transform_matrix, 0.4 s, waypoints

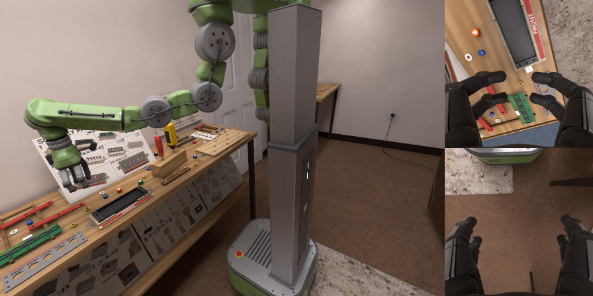R 68 -425 624, -1 0 -100, 100 -1 -1, 126, tips 18 -74 147, 18 74 147, -18 74 147, -18 -74 147. L 415 626 966, -1 -4 -100, -92 40 -1, 34, tips 18 25 131, 18 -25 131, -18 -25 131, -18 25 131. Base. Camera -337 756 1330, 59 -69 -43, -79 -61 -9
right matrix: 0.006 1.000 -0.005 0.068 1.000 -0.006 -0.002 -0.425 -0.002 -0.005 -1.000 0.624; gripper: 0.126; thumb: 0.018 -0.074 0.147; index: 0.018 0.074 0.147; middle: -0.018 0.074 0.147; ring: -0.018 -0.074 0.147
left matrix: -0.398 -0.917 -0.011 0.415 -0.916 0.398 -0.043 0.626 0.044 -0.007 -0.999 0.966; gripper: 0.034; thumb: 0.018 0.025 0.131; index: 0.018 -0.025 0.131; middle: -0.018 -0.025 0.131; ring: -0.018 0.025 0.131
base: 0.000 0.000 0.000

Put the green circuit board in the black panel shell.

right matrix: 0.005 1.000 -0.005 0.068 1.000 -0.005 -0.002 -0.425 -0.002 -0.005 -1.000 0.624
left matrix: -0.398 -0.917 -0.012 0.416 -0.916 0.398 -0.044 0.627 0.046 -0.007 -0.999 0.965; index: 0.018 -0.026 0.131; ring: -0.018 0.024 0.130
base: 0.014 0.103 -0.006
